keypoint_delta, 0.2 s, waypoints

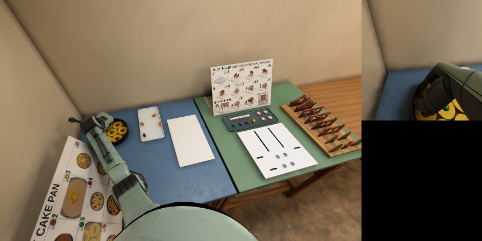R -470 729 601, -45 88 13, 27 0 96, 12, tips 19 33 148, 21 77 150, 8 53 86, -13 48 76. Base. Camera 766, 0 74 67, 100 0 0

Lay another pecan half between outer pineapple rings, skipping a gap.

R499500500500500496502500505t501500500i500501500m500500501r500500501 B500500500
